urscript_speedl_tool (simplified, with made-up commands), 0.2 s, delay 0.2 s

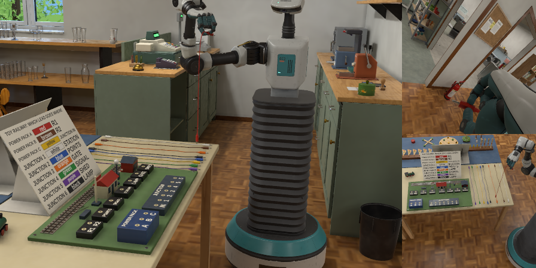R 41 128 2065, 27 92 -30, 60 -40 -69, 1, tips 18 35 106, 19 56 108, 7 45 62, -10 43 56, -22 42 51. Base. Camera 1416, 1 26 96, 100 -2 0

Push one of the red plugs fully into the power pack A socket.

speedl(in_tool([-0.002, 0.001, 0.001, 0.00, 0.00, 0.00]), a=5)
rq_move(255)
set_thumb([0.007, -0.002, 0.001])
set_index([0.000, 0.000, 0.000])
set_middle([0.000, 0.000, 0.000])
set_ring([0.000, 0.000, 0.000])
set_little([0.000, 0.000, 0.000])
set_base([0.104, 0.000, 0.01])
